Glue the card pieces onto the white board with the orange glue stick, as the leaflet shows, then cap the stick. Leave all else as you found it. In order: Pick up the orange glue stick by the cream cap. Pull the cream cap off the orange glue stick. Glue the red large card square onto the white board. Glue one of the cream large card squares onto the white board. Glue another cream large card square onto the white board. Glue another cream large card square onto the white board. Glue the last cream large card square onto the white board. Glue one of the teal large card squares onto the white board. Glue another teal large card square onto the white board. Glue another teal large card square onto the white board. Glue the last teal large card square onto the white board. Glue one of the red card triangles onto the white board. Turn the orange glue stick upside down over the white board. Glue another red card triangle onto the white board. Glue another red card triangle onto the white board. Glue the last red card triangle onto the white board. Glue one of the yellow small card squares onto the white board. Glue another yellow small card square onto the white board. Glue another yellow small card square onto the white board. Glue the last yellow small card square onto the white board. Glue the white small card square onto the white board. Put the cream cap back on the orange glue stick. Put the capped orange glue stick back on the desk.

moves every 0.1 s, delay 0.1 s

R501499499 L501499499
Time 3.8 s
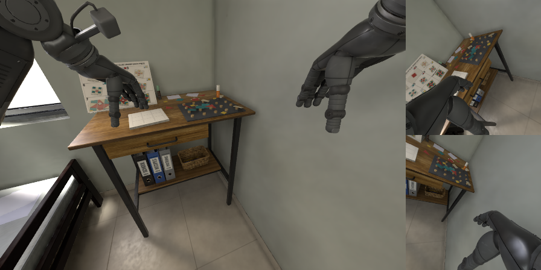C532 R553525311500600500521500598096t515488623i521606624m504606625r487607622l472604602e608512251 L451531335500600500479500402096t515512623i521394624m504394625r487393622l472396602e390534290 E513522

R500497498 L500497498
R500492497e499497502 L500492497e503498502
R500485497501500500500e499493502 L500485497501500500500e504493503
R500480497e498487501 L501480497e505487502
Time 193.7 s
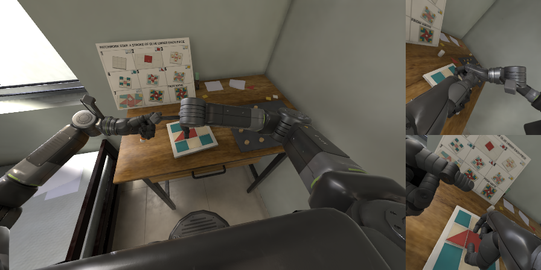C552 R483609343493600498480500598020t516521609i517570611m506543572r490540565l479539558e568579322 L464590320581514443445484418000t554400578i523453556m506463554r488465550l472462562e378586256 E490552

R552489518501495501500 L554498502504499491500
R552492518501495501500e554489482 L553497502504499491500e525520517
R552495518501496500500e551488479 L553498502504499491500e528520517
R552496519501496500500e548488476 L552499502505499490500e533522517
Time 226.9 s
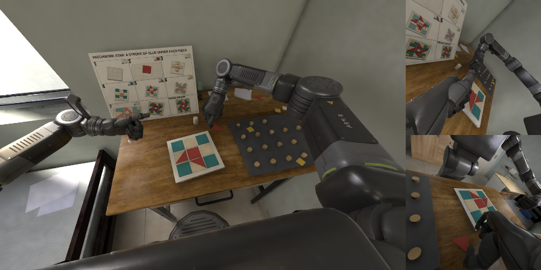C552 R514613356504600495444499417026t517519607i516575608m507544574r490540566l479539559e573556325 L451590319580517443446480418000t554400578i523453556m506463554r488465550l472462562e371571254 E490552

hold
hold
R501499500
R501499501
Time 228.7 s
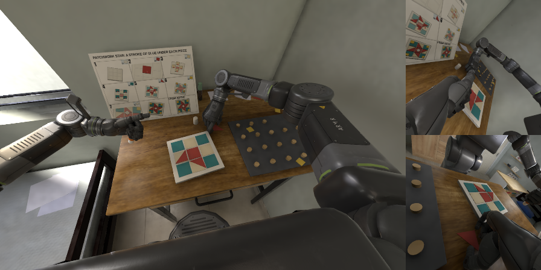C552 R514623357505600497444500417025t517519607i517574607m507544574r490540566l479539559e572560325 L451590319580517443446480418000t554400578i523453556m506463554r488465550l472462562e371572254 E490552

hold
R501500499i500495501
hold
Rt501502500i501495501
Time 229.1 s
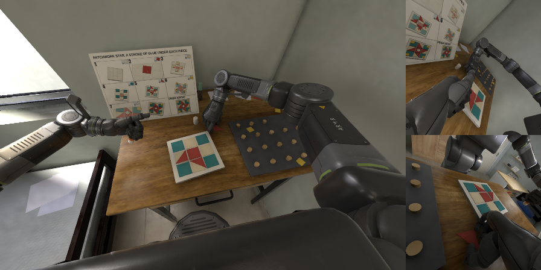C552 R514623357505600497444501417017t517524607i517568608m507544574r490540566l479539559e572560326 L451590319580517443446480418000t554400578i523453556m506463554r488465550l472462562e371572254 E490552

R502498499t501503500i501495500
R502494499t501504500i501495500
R502488499t500504500i500495500
R501483499t500504500i500495500
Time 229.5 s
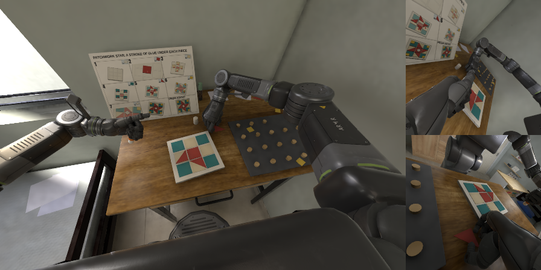C552 R514622357505600497444501417011t517527607i518562608m507544574r490540566l479539559e573559325 L451590319580517443446480418000t554400578i523453556m506463554r488465550l472462562e371572254 E490552

R501484499t500504500i500495500
Rt500504500i501495500
Rt500504500i501495500
Rt500504500i501495500
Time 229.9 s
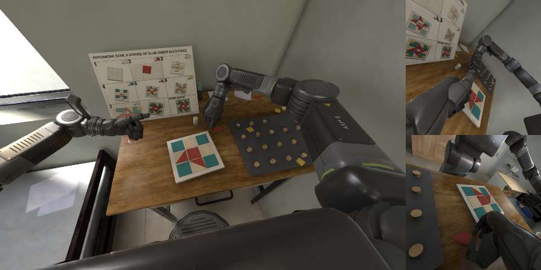C552 R514618357505600497444501417003t517532607i519556608m507544574r490540566l479539559e573558325 L451590319580517443446480418000t554400578i523453556m506463554r488465550l472462562e371572254 E490552

Rt500504500i500495500
Rt500504500
R501498499t500499500i499507500
R501496499t500492501i498514500
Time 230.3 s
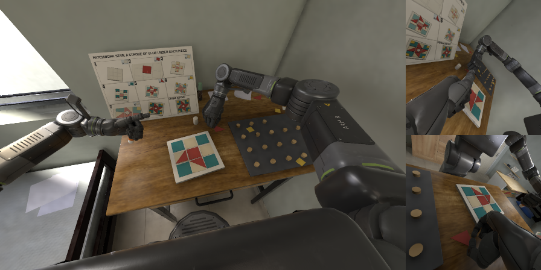C552 R514618357505600497444501417000t517536607i519551608m507544574r490540566l479539559e573558325 L451590319580517443446480418000t554400578i523453556m506463554r488465550l472462562e371572254 E490552

R500492499t500487500i498518499
R500489497t499486499i498518500
R500487496t499489499
R500490496i499506500
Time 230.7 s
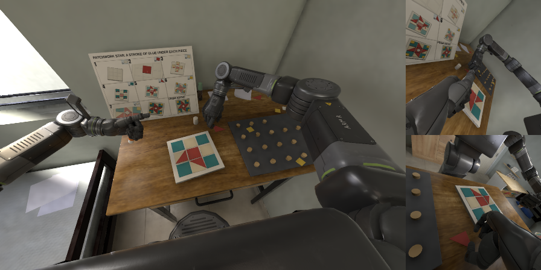C552 R514615357505600497444501417020t517523607i517572608m507544574r490540566l479539559e574556325 L451590319580517443446480418000t554400578i523453556m506463554r488465550l472462562e371572254 E490552

hold
hold
hold
R504499497500494501500i500499500
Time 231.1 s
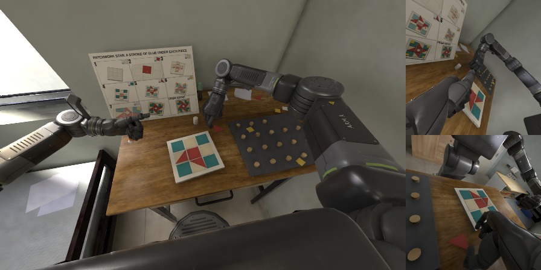C552 R514613356505600497444501417026t516519606i516575608m507544574r490540566l479539559e574556325 L451590319580517443446480418000t554400578i523453556m506463554r488465550l472462562e371572254 E490552

R507499494500488501500t500501500e497497501
R506499494500490501500
R503499497500495501500
R502499499
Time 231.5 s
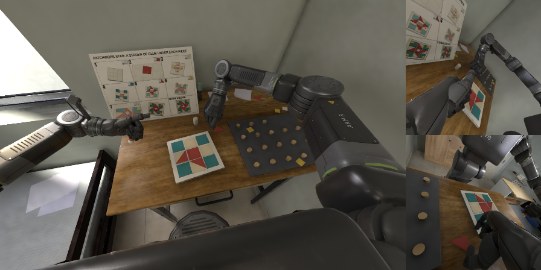C552 R515613355504600498454500411025t516519606i516574608m507544574r490540566l479539559e574556325 L451591319580517443446480418000t554400578i523453556m506463554r488465550l472462562e371572254 E490552

hold
R501499499
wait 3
R502512499500500499500
R503523500500500498500
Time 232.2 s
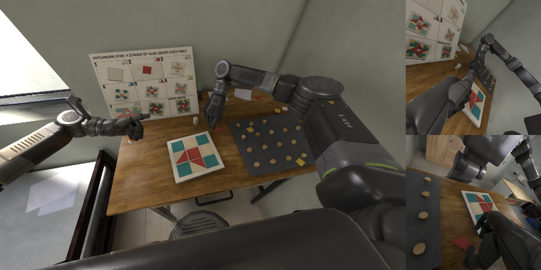C552 R515614355504600498454500411025t516520606i516574608m507544574r490540566l479539559e574556325 L451591319580517443446480418000t554400578i523453556m506463554r488465550l472462562e371572254 E490552

R502525500
R502518499
R502511498
R502506498
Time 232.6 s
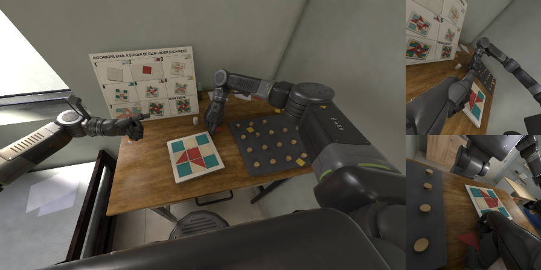C552 R516623355506600497454500411025t516520606i516574608m507544574r490540566l479539559e572561325 L451591319580517443446480418000t554400578i523453556m506463554r488465550l472462562e371572254 E490552

hold
hold
R501500500t500502500i500497500
Rt500504500i500495500
hold
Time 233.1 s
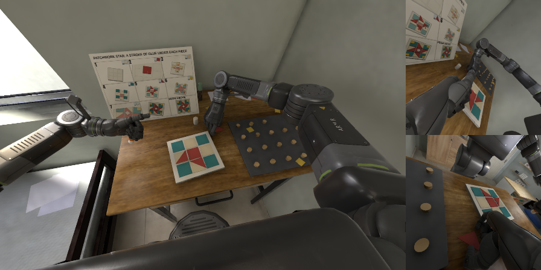C552 R516624355506600498454500411024t516520606i516574607m507544574r490540566l479539559e572561325 L451591319580517443446480418000t554400578i523453556m506463554r488465550l472462562e371572254 E490552

R501500499i501495500
Rt501503500i501495500
hold
Rt500500499i500499499m500500499
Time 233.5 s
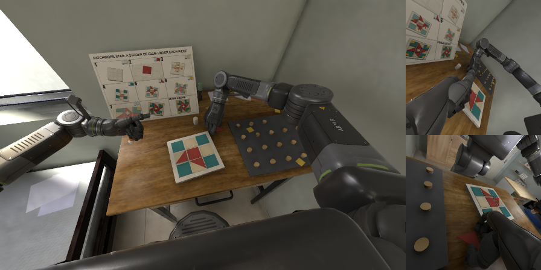C552 R516624355506600498454501411018t517523607i517568608m507544574r490540566l479539559e572561325 L451591319580517443446480418000t554400578i523453556m506463554r488465550l472462562e371572254 E490552

Rt500503499i500497499m500500497r500500497l500500498
hold
R501496499t500504499i500496499m500500497r500500497l501500497
R501492499m500500497r500500497l501500497
R501485499m500500497r500500497
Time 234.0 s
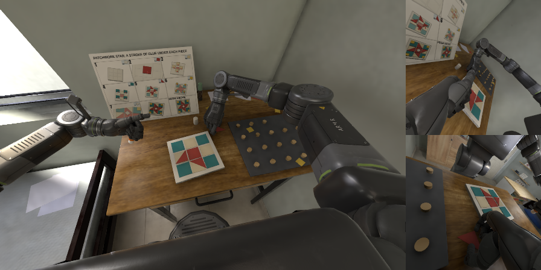C552 R516623355506600498454501411018t517523607i517568608m507544571r490540563l479539557e572561325 L451591319580517443446480418000t554400578i523453556m506463554r488465550l472462562e371572254 E490552

R501482499m500500497r500500497l500500498e503489500
R501486499
Ri501495498m500500497r500501498l500501498
hold
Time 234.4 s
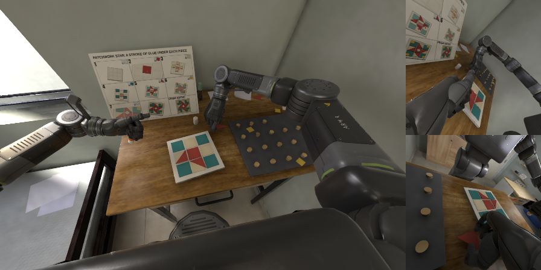C552 R516618355506600498454501411018t516524607i517569608m507544568r490540560l479539554e573557326 L451590319580517443446480418000t554400578i523453556m506463554r488465550l472462562e371572254 E490552

hold
Rm500500498r499501499l500501499
hold
hold
Rr500501499
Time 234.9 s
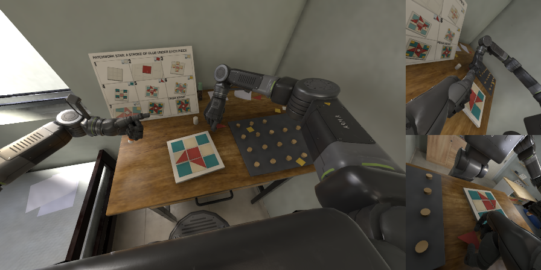C552 R516618355506600498454501411018t516524607i517569608m507544564r490542558l478541552e573557326 L451590319580517443446480418000t554400578i523453556m506463554r488465550l472462562e371572254 E490552

hold
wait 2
R502487499500503500500 L523499499501500498500
R504475498500506500500 L545499499502500496500e512520513
R506472498501512501500 L560498498503500494500e517525518
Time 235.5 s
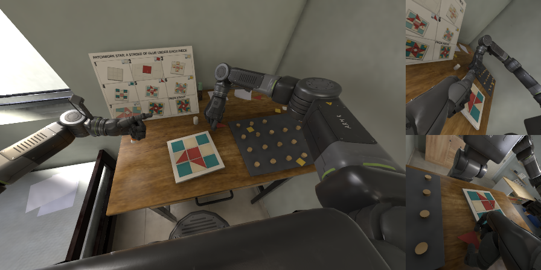C552 R517613355506600497451501413018t516524607i517569608m507544564r490542558l478541552e575555325 L459590319581515443445482418000t554400578i523453556m506463554r488465550l472462562e373575256 E490552

R508477498501517501500 L561498498504500492500e520529518
R509482497500520501500 L560498498504500491500e524530519
R509484497500520501500 L559498499504499491500
R510485497500520501500 L559497499504499491500
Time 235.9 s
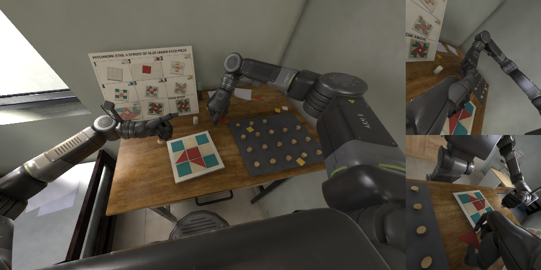C552 R519606354504600497431501428018t516524607i517569608m507544564r490542558l478541552e585552322 L482589319582509443444493418000t554400578i523453556m506463554r488465550l472462562e382586264 E490552

R510487496501520500500 L559499498504499491500
R511488496501520500500e525492488 L559500498504499490500
R512489496500519501500e525492486 L556502498505499489500
R512491496500520501500 L549507499505499489500
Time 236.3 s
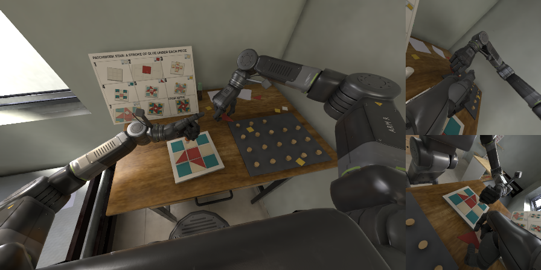C552 R523601353503600497414501450018t516524607i517569608m507544564r490542558l478541552e596549317 L506589319583501444444506417000t554400578i523453556m506463554r488465550l472462562e397598272 E490552

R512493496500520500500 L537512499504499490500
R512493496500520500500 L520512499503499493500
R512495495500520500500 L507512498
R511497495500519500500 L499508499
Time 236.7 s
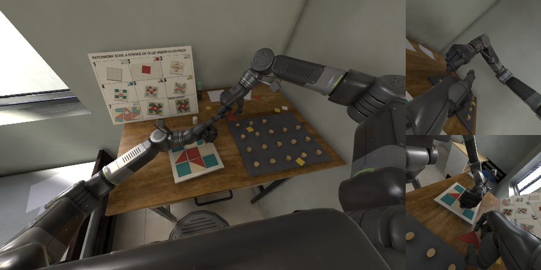C552 R528599352502600496404500473018t516524607i517569608m507544564r490542558l478541552e603548312 L516593319583495444446515417000t554400578i523453556m506463554r488465550l472462562e407607272 E490552

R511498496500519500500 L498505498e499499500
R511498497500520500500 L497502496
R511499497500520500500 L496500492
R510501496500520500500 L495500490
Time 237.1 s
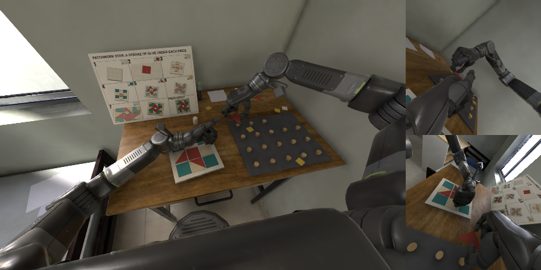C552 R533599351500600496400500503014t517525606i518565606m507544564r490542558l478541552e613547303 L515595318583495445446515417000t554400578i523453556m506463554r488465550l472462562e407608270 E490552

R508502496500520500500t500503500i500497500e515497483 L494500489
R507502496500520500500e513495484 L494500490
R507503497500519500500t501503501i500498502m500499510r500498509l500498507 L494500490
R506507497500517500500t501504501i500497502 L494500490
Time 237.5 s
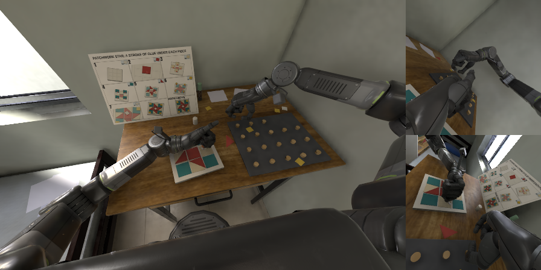C552 R537600350499600495405500531009t517528606i518562607m507544566r490541559l478540554e618546297 L514595314583495445446515417000t554400578i523453556m506463554r488465550l472462562e404608268 E490552

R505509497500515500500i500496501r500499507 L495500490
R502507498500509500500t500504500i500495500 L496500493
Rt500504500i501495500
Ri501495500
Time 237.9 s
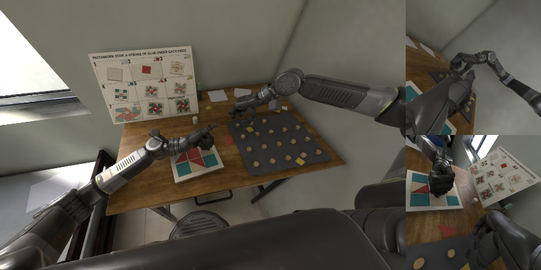C552 R538603350498600495410500544002t517533607i518557608m507543574r490540566l478539559e620547294 L512595312583495445446515417000t554400578i523453556m506463554r488465550l472462562e402608266 E490552

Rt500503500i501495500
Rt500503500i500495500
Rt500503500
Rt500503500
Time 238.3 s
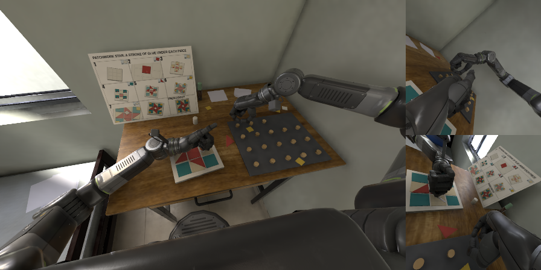C552 R538603350498600495410500544000t517536607i519552608m507543574r490540566l478539559e620547294 L512595312583495444446515417000t554400578i523453556m506463554r488465550l472462562e402608266 E490552

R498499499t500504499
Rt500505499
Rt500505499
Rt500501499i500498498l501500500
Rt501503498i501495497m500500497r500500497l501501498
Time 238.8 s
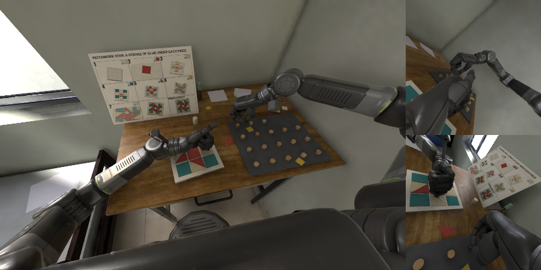C552 R538603350498600495410500544000t517540607i519552609m507543574r490540566l478539559e620547294 L512595312583495445446515417000t554400578i523453556m506463554r488465550l472462562e402608266 E490552

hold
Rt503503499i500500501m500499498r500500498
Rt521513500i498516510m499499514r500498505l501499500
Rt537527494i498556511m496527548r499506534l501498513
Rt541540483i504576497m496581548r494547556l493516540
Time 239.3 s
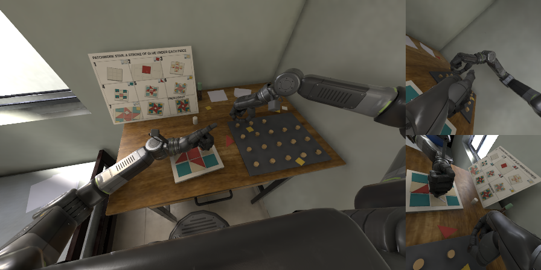C552 R538603350498600495410500544000t522542607i519554611m507542574r490540564l479540558e620547294 L512595312583495445446515417000t554400578i523453556m506463554r488465550l472462562e402608266 E490552

Rt526546473i508572481m498603519r494594537l483556543
Rt504541471i509541478m501581489r494594505l478579517
Rt492528479l485568490
Rt492512490i503503497m501508494l494530486
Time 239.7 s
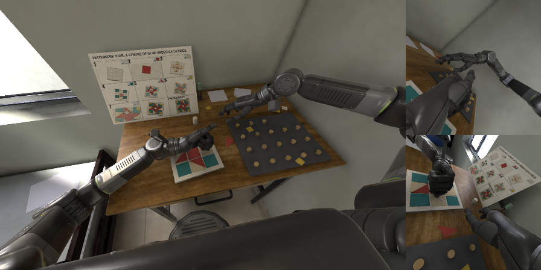C552 R538603350498600495410500544030t564596579i525639601m504643611r483630611l460601601e620547294 L512595312583495445446515417000t554400578i523453556m506463554r488465550l472462562e402608266 E490552

Rt498497505i502494506m500481511r500494504l500508494
Rt494488514i502484514m500424513r503447517l504479512
Rt486481518i502478517m501397476r506405491l513437508
Rt478481514i502477515m501419442r507412452l518421475
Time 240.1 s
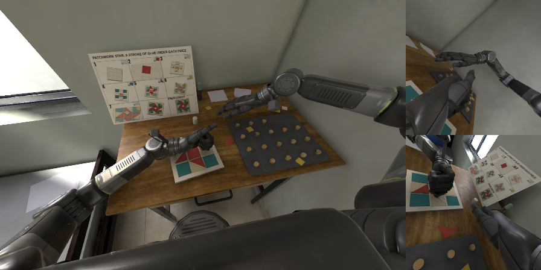C552 R538603350498600495410500544004t555596584i528631609m504599626r485607619l461607598e620547294 L512595312583495445446515417000t554400578i523453556m506463554r488465550l472462562e402608266 E490552

Rt482487507i501484509r504451443l514443454
Rt488493503i500490505m500496472l508479459
Rt496497501m500501493l503499484
Rt499498501r500501494l501501495
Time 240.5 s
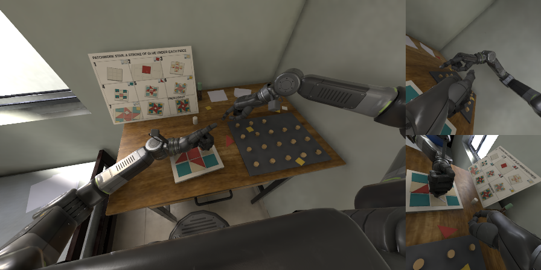C552 R538603350498600495410500544000t534580594i529612621m505540566r490536565l477537561e620547294 L512595312583495445446515417000t554400578i523453556m506463554r488465550l472462562e402608266 E490552

R501503495501503500500r500501495l500501496 L499497499
R504511487503508501500 L498491498
R507517480505512503500t500499500 L491486497498501502500
R507517477506514504500t499499500 L480483496497501506500
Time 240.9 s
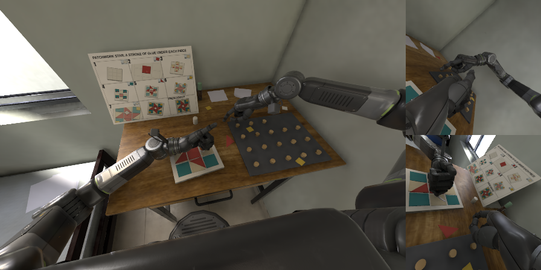C552 R539605348498600497412499548000t533579595i529610622m505541564r490537559l478538555e622547291 L512594312583495445446515417000t554400578i523453556m506463554r488465550l472462562e402608266 E490552

R506516477506515504500 L466485495496500510500
R505515480506515504500 L454491494495500512500e456462490
R504516483506515504500 L445495493495500512500e456462482
R504516487505514505500 L443498493495501511500e461465476
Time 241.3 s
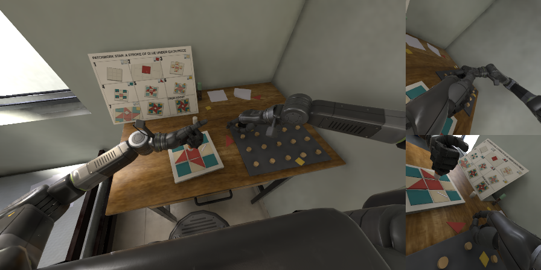C552 R542613339492599507426489566000t532578595i529610622m505541564r490537559l478538554e629551279 L498589310583503444444501417000t554400578i523453556m506463554r488465550l472462562e384593263 E490552

R502516492504511504500 L445499492496501510500e468470474
R501517496 L444499493496501509500e472471472
R500516498 L445500493496501509500e476473472
R500512500 L444500494496501509500e479473473
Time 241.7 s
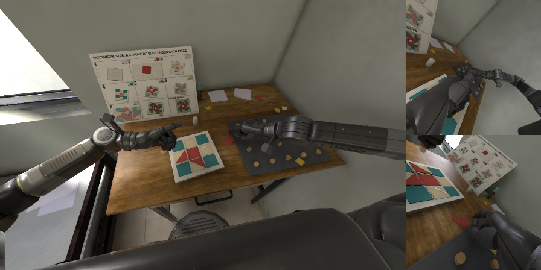C552 R543620337489598513435483574000t532578595i529610622m505541564r490537559l478538554e630553277 L475590307582511444445488417000t554400578i523453556m506463554r488465550l472462562e372581252 E490552

R497508500500498500500 L448501494497501508500e484477476
R494503499500496500500 L455500494498501506500e488481480
R491500498500494500500 L468499496
R490499497500493500500 L485499498
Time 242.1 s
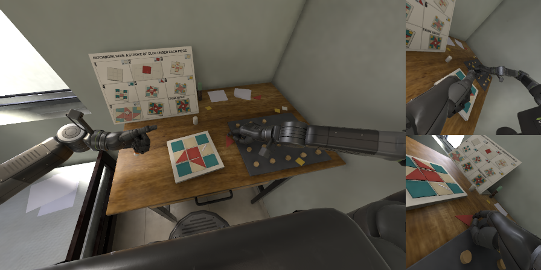C552 R541623337488598513432483572000t532578595i529610622m505541564r490537559l478538554e629554279 L456590305580517443447480418000t554400578i523453556m506463554r488465550l472462562e367573243 E490552

R490499497500492500500
R490499497500492500500
R490499496500492500500
R491499494500493500500
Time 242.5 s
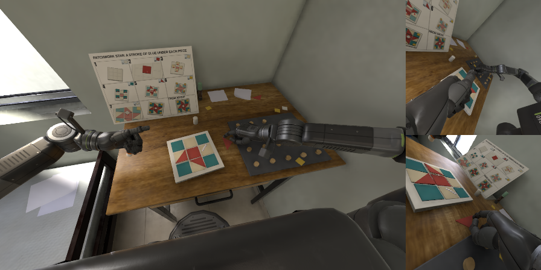C552 R537623335487598511425483564000t532578595i529610622m505541564r490537559l478538554e628554282 L454590305580517443446480418000t554400578i523453556m506463554r488465550l472462562e367573243 E490552

R492499493500493500500
R493499492500492500500
R494500491500492500500
R495500491500493500500
